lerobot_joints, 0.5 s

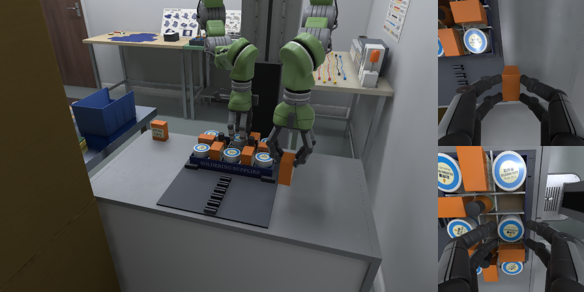R joints -30 -16 57 65 132 132 -19, 426 0 77, 1 1 -100, -100 0 -1, 50, tips 19 -33 146, 18 33 146, -18 33 146, -18 -33 147. L joints -3 20 43 40 134 128 42, 611 169 125, 0 0 -100, 10 100 0, 26, tips 19 21 146, 18 -21 146, -18 -20 147, -18 22 146. Torso joints 770. Base. Camera 1272 188 522, -83 -26 -50, -29 96 -1
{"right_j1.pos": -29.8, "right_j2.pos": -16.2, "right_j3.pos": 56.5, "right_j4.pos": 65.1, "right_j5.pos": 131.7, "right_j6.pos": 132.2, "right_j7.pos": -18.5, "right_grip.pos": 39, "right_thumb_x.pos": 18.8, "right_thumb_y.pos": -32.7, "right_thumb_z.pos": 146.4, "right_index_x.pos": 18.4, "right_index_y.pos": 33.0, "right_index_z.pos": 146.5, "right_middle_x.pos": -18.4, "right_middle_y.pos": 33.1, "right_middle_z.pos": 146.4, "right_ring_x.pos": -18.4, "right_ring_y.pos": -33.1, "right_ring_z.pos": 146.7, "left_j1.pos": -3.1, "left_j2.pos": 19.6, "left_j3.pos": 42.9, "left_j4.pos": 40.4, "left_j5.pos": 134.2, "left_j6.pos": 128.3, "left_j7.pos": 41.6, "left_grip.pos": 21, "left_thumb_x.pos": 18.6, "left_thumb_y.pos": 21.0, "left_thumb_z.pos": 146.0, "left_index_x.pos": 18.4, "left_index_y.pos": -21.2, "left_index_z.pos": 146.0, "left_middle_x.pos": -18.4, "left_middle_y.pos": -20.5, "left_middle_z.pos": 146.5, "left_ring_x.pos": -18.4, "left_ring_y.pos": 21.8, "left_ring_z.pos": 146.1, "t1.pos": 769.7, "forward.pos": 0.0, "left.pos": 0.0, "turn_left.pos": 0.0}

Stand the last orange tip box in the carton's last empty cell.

{"right_j1.pos": -23.5, "right_j2.pos": -24.2, "right_j3.pos": 68.6, "right_j4.pos": 66.1, "right_j5.pos": 124.2, "right_j6.pos": 142.2, "right_j7.pos": -31.5, "right_grip.pos": 28, "right_thumb_x.pos": 18.8, "right_thumb_y.pos": -25.4, "right_thumb_z.pos": 145.4, "right_index_x.pos": 18.4, "right_index_y.pos": 22.6, "right_index_z.pos": 144.5, "right_middle_x.pos": -18.4, "right_middle_y.pos": 22.6, "right_middle_z.pos": 144.4, "right_ring_x.pos": -18.4, "right_ring_y.pos": -22.7, "right_ring_z.pos": 144.7, "left_j1.pos": -14.0, "left_j2.pos": 1.6, "left_j3.pos": 66.3, "left_j4.pos": 41.3, "left_j5.pos": 125.9, "left_j6.pos": 140.4, "left_j7.pos": 1.6, "left_grip.pos": 9, "left_thumb_x.pos": 18.6, "left_thumb_y.pos": 9.2, "left_thumb_z.pos": 141.7, "left_index_x.pos": 18.4, "left_index_y.pos": -4.5, "left_index_z.pos": 139.7, "left_middle_x.pos": -18.4, "left_middle_y.pos": -2.3, "left_middle_z.pos": 140.0, "left_ring_x.pos": -18.4, "left_ring_y.pos": 4.2, "left_ring_z.pos": 139.8, "t1.pos": 769.7, "forward.pos": 0.0, "left.pos": 0.1, "turn_left.pos": 0.0}
